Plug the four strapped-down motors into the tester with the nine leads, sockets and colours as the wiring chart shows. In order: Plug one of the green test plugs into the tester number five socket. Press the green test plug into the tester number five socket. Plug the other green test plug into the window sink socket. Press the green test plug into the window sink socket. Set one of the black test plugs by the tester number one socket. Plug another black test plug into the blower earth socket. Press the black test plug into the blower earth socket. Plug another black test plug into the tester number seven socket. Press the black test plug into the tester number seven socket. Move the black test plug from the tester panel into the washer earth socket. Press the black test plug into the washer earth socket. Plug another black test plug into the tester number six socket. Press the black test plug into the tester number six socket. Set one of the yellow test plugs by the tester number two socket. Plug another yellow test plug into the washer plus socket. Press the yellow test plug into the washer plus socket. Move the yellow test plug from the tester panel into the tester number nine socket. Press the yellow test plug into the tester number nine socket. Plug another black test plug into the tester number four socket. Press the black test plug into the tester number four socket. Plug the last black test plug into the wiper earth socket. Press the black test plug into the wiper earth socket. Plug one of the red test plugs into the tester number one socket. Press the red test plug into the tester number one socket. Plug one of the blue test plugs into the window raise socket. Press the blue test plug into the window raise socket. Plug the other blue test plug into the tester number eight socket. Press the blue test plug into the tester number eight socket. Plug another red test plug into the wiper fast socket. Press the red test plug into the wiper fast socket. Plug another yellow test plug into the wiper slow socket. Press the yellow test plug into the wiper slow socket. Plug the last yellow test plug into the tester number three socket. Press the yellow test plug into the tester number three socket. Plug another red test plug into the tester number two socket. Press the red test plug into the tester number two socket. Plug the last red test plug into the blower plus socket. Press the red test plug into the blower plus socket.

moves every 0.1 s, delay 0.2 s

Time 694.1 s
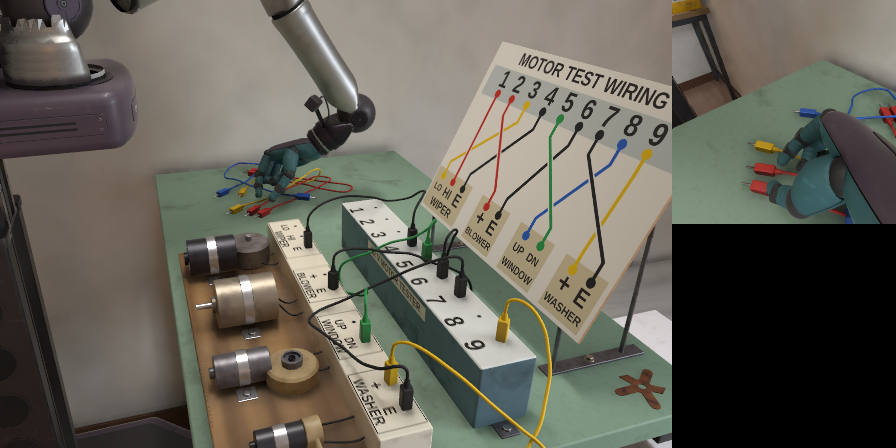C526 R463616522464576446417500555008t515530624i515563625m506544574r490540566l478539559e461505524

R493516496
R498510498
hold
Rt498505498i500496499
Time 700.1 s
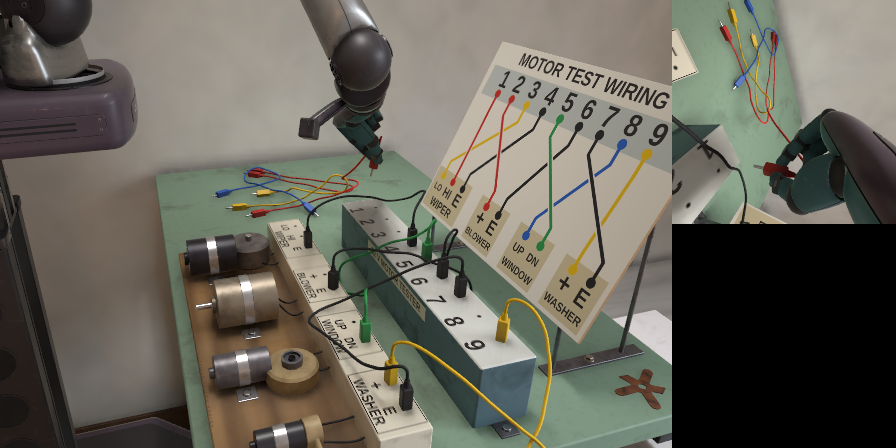C526 R516582477553579530452500588000t516539622i516560625m506545562r490543556l478542550e466462457

R499529492507513482500
R496530501506512483500t502518492i504481492
R494522510504509487500t502522490i504477489
R492512515t503526487i505473486
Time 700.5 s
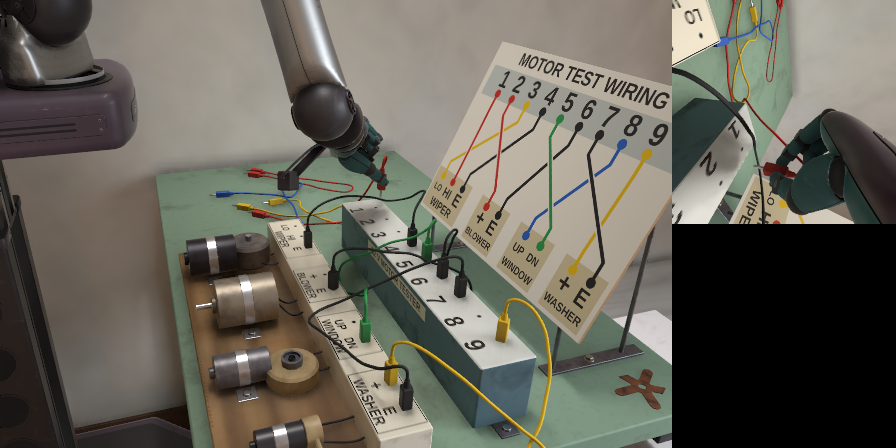C526 R517590473572564527465500594000t516539622i516560625m506545562r490543556l478542550e471470445

R494504513t502519492i501480491
Rt505515494i497485494
R498500503t507515494
Rt508516494
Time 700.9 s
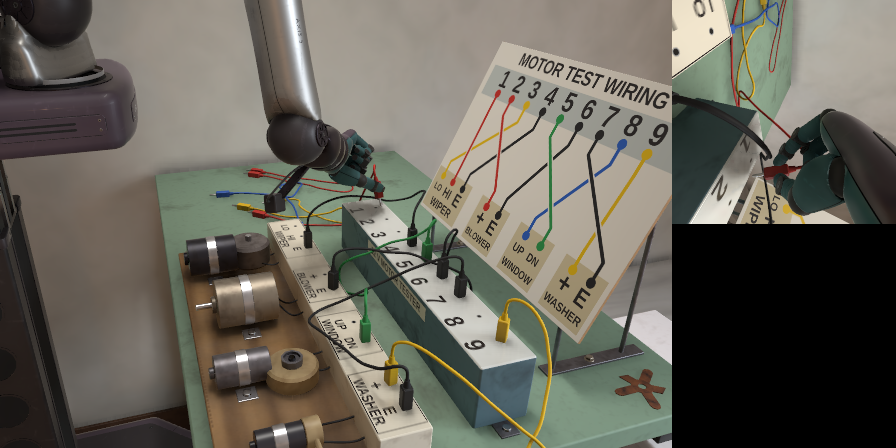C526 R515593477577559525469500595000t512539622i520559625m506545562r490543556l478542550e473473444

hold
hold
hold
hold
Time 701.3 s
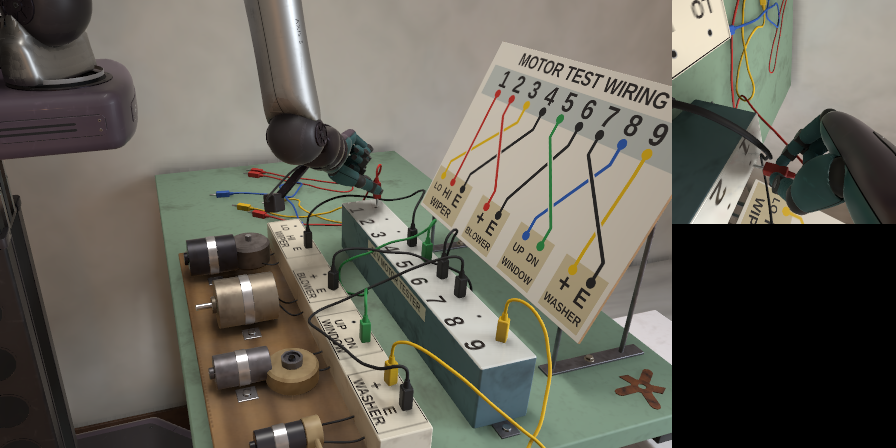C526 R515593477577559525469500595000t517538623i516560625m506545562r490543556l478542550e473473444

R500499500
hold
Rt501517493i503484494
R499499500
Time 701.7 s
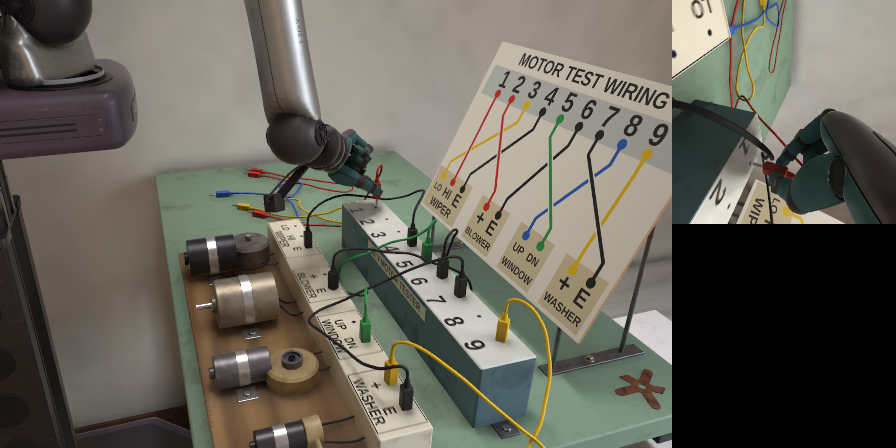C526 R515593478577559525469500595000t517538623i516560625m506545562r490543556l478542550e473473444

hold
hold
hold
R498499500
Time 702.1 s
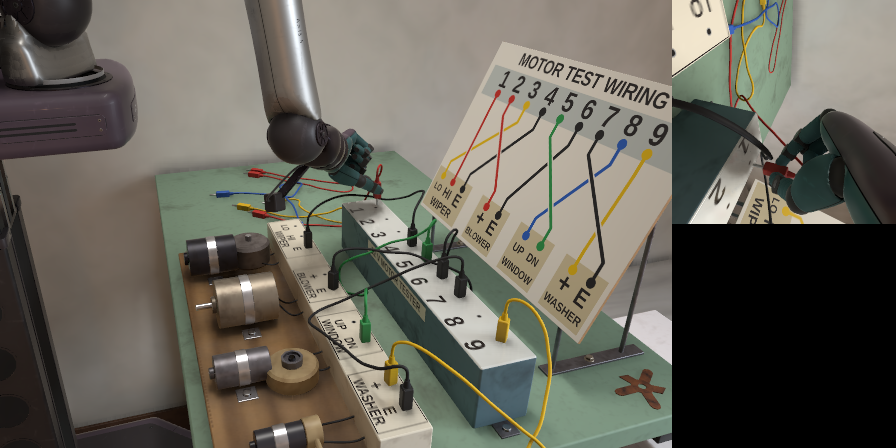C526 R515593478577559525469500595000t516539623i516560625m506545562r490543556l478542550e473473444

R497500499
R497501499
R498503499
R498504500
R499505500
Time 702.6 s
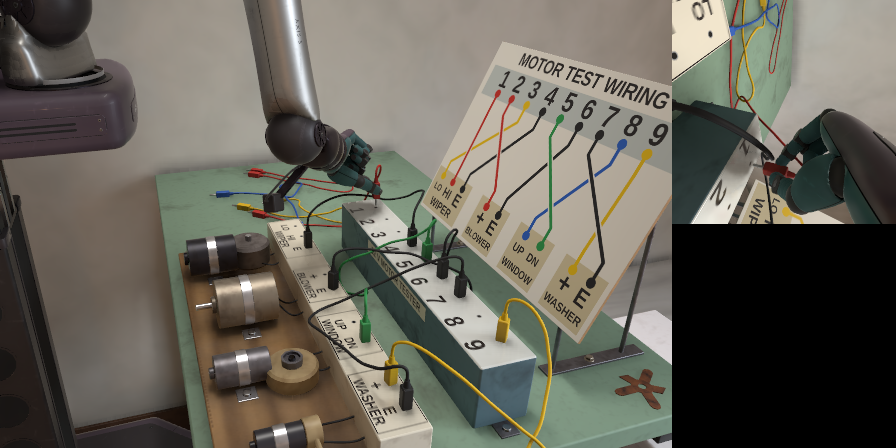C526 R515594477577559525469500595000t516539623i516560625m506545562r490543556l478542550e473474444

R499504500
hold
hold
hold
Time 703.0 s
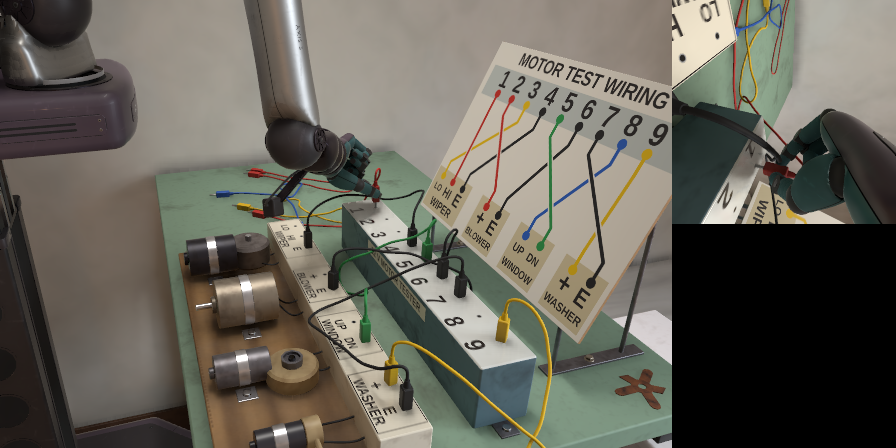C526 R515595477577559525469500595000t516539623i516560625m506545562r490543556l478542550e474475444

R500499500t501514495i502486495
hold
R500500499t501512496i502488496
Rt501510496i501490497
R499501499i501491497
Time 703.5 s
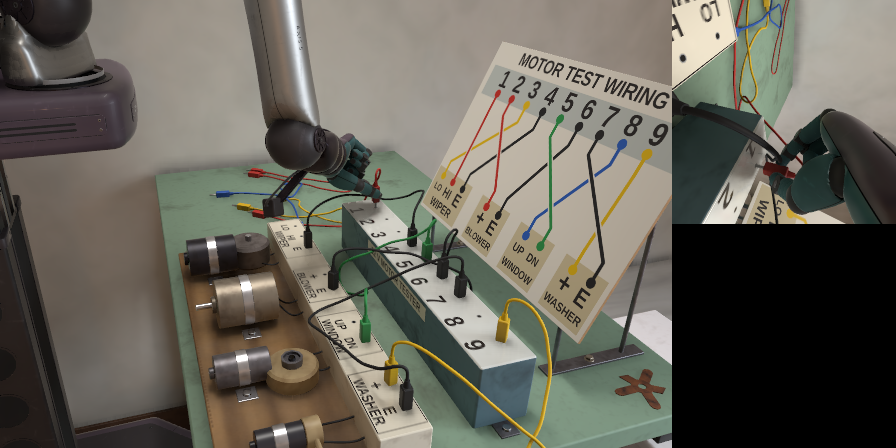C526 R515595477577559525469500595000t516538623i516560625m506545562r490543556l478542550e474475444

R499502499i501489496
R499503499t501509497i502491497
R499503499t501511496i502488496
R500504499t502513495i503486495
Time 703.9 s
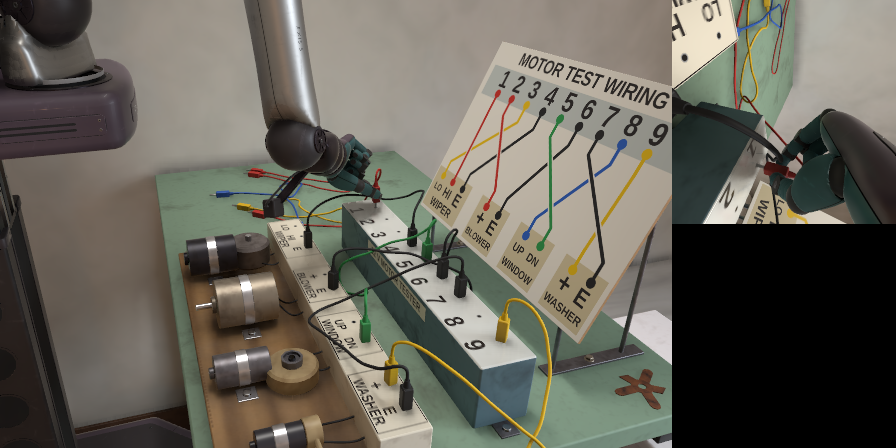C526 R515595477577559525469500595000t515538623i516560625m506545562r490543556l478542550e474475444

R500504500t502515495i503482493
Rt502517494i503480492
Rt502519493i503478491
Rt503520491i504477490
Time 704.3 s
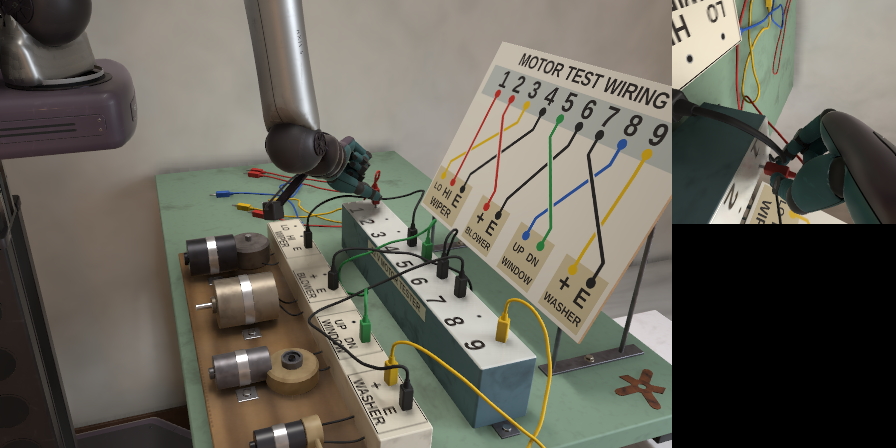C526 R515596477577559525469500595000t515539623i516560625m506545562r490543556l478542550e474476443

hold
Rt503520491i504476490
hold
hold
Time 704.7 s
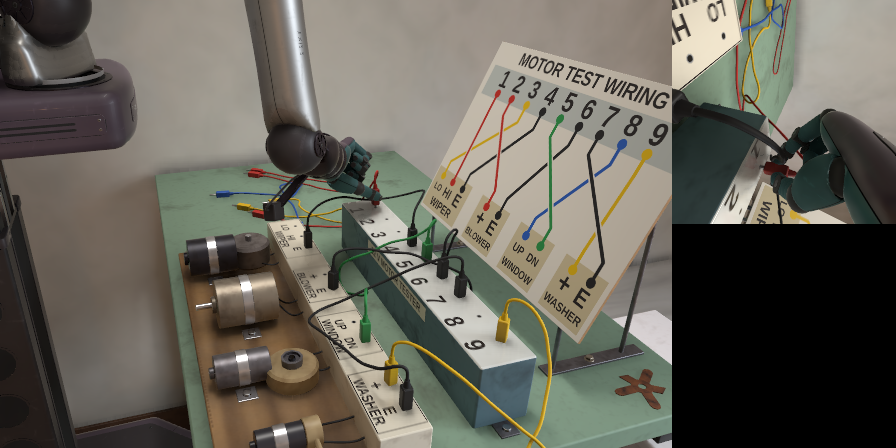C526 R515596478577559526469500595000t515539623i523560625m506545562r490543556l478542550e474476443

hold
Rt504518493i503480492
Rt503511496i502486495
Rt503509497i502488496m500499502r500500501l500499501
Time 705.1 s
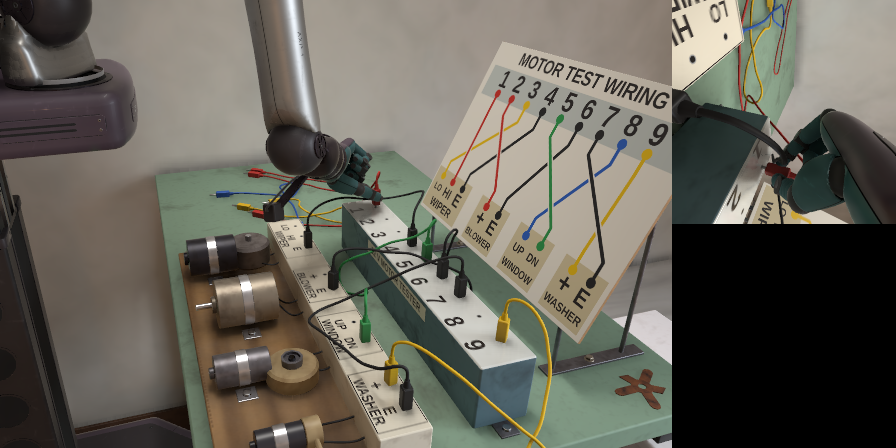C526 R515597477577559525469500595000t513539623i516559625m506545562r490543556l478542550e474477443

Rt502502500i501495499m500498504r500498504l501498503
Rt502496501i500501500m500497508r500499506l501498504
R499499500t501494501i499502501m500499507r500498506l501498508
R499495501t501494501
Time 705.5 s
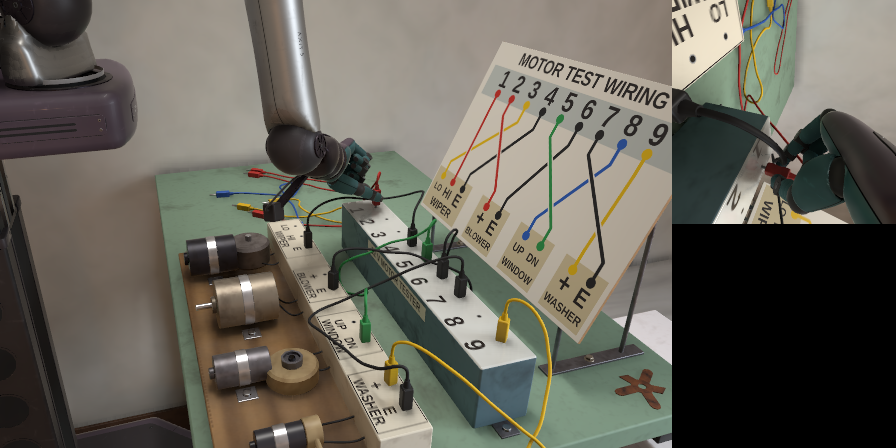C526 R515597477577559525469500595000t514537624i516560625m506544565r490542558l478540552e474476443

R500489502t500497500i499501500m500500502r500500502
R501485503m500500502r500500502
R501485503m500500502
R501489503m500500502r500500502
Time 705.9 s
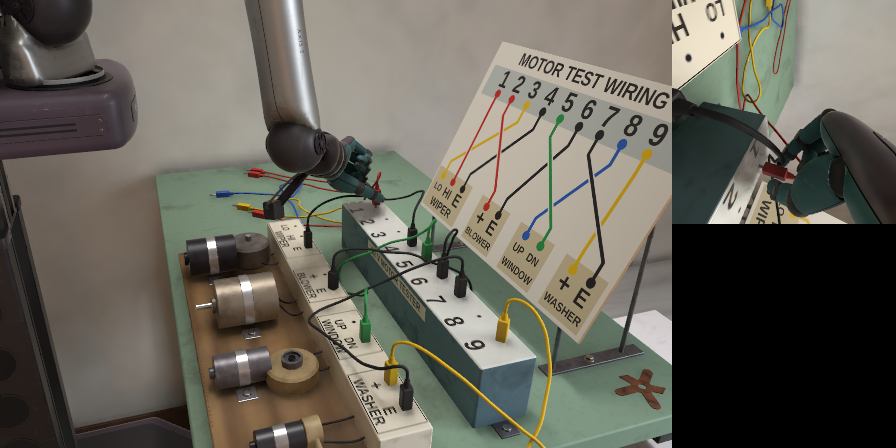C526 R515595478577559525469500595006t515531624i515562626m507543571r490541563l479539559e473474444

Rm500501502r500500502
hold
R499499500r500499501
hold
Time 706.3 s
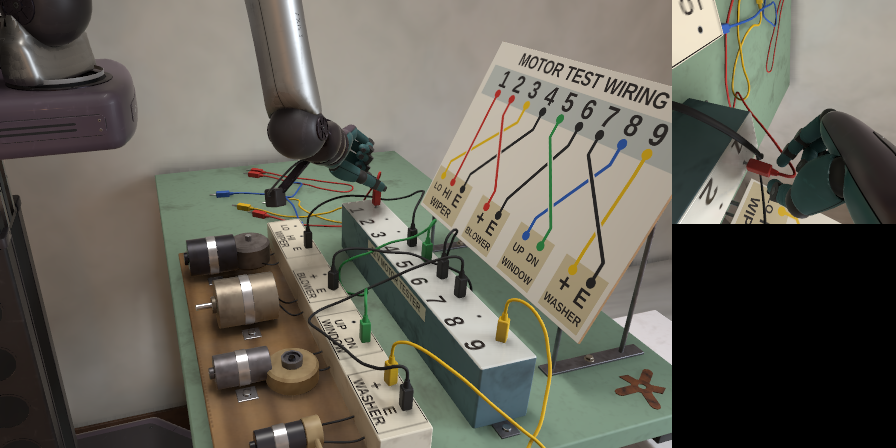C526 R516592478577559525469500595006t515532624i515562625m507543573r490541565l479539559e472472445

hold
Rt500504500i500495500
hold
Ri501495500
Rt500504500i501495500
Ri501495500
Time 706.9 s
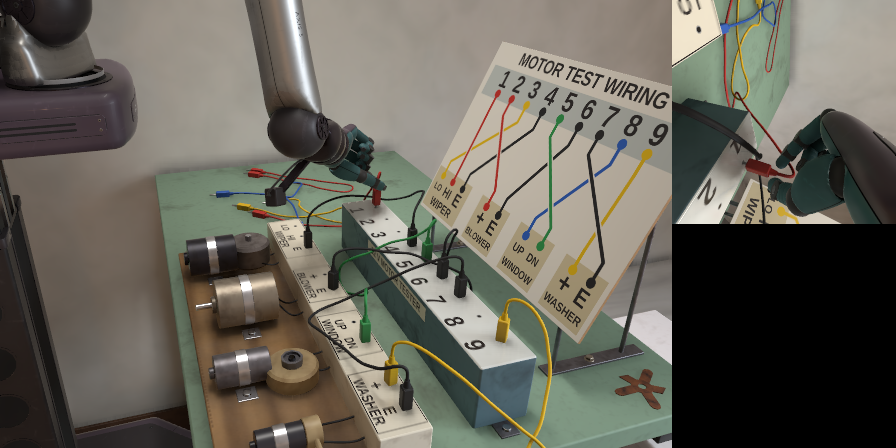C526 R516591478577559525469500595001t515535624i516558626m507543574r490540566l479539559e472472445

Rt500503500i500495500
Rt501500500i500497500
Rt501506498i501493497m500500499r500500499l500500499
Rt501510497i502490496m500500497r500500497l500500497
